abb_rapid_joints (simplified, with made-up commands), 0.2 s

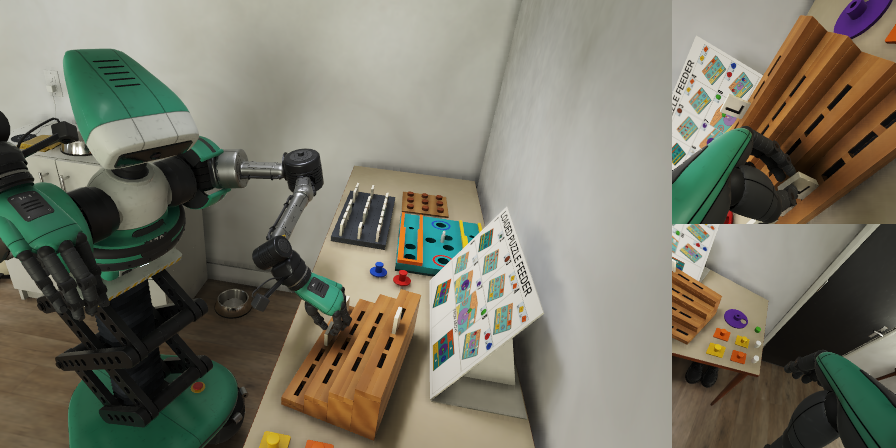R joints 32 115 25 107 113 -85 26, 438 -348 366, 0 0 -100, 100 0 0, 96, tips 15 -12 123, 21 106 124, 4 106 125, -13 107 122, -28 104 102. L joints 116 23 -102 96 56 -92 78, 605 72 73, 1 31 -95, -99 -16 -6, 10, tips 15 -35 124, 23 -59 125, 6 -61 125, -10 -40 66, -21 -39 59. Torso joints 132. Base. Camera 972 -601 755, -42 77 -48, 86 51 7
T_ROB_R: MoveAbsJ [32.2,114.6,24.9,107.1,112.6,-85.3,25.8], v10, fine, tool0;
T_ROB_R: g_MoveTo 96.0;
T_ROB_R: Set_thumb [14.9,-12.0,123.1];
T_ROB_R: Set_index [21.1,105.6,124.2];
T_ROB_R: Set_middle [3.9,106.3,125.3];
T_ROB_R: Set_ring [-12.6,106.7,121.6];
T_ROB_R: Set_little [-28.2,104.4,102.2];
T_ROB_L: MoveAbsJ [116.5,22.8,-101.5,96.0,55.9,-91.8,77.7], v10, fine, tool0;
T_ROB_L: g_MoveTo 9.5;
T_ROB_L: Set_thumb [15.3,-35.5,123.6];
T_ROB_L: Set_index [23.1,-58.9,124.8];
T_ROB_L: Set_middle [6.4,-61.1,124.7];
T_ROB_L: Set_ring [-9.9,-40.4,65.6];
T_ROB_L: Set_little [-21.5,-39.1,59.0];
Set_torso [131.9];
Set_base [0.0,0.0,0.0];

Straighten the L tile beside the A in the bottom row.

T_ROB_L: MoveAbsJ [115.7,22.8,-102.0,95.9,55.0,-91.3,78.3], v50, fine, tool0;
T_ROB_L: g_MoveTo 4.3;
T_ROB_L: Set_thumb [15.3,-37.2,124.3];
T_ROB_L: Set_index [23.7,-55.7,125.4];
T_ROB_L: Set_middle [6.7,-57.9,125.1];
T_ROB_L: Set_ring [-9.9,-40.4,66.6];
T_ROB_L: Set_little [-21.4,-39.1,60.0];
Set_base [0.0,0.1,0.0];
